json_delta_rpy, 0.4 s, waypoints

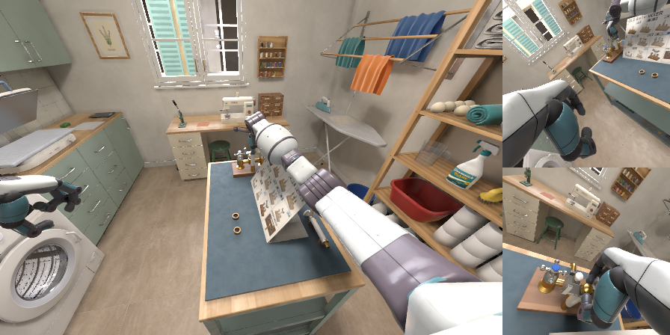R 981 -191 188, -1 1 -100, 95 -32 -1, 10, tips 24 35 133, 26 77 135, 9 54 91. L 483 421 343, -1 0 -100, -95 30 1, 17, tips 24 -32 133, 25 -85 135, 8 -54 93. Base. Camera 124 -16 707, 79 -15 -59, -18 -98 0

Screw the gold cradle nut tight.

{"right": {"position": {"x": 1.3, "y": -0.3, "z": 0.2}, "rotation": {"roll": -0.8, "pitch": -0.2, "yaw": 12.7}, "grip": 0.14, "thumb": {"thumb_x": 0.1, "thumb_y": -5.0, "thumb_z": 0.0}, "index": {"index_x": -1.0, "index_y": 4.8, "index_z": 0.0}, "middle": {"middle_x": 0.0, "middle_y": 0.2, "middle_z": 0.5}}, "left": {"position": {"x": 0.1, "y": -0.2, "z": 0.1}, "grip": 0.15, "thumb": {"thumb_x": 0.0, "thumb_y": -0.5, "thumb_z": 0.3}, "index": {"index_x": -0.2, "index_y": -0.4, "index_z": -0.4}, "middle": {"middle_x": 0.0, "middle_y": 0.2, "middle_z": -0.3}}}
